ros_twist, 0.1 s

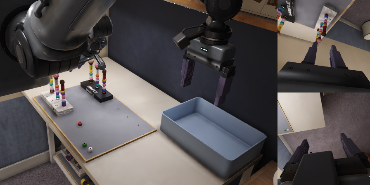R 344 -409 485, 0 0 -100, 0 -100 0, 94. L 345 266 279, -17 62 -76, -97 -26 0, 38. Base. Camera -151 -746 792, 57 66 -49, 78 -62 7

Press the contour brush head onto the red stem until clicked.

finished: true
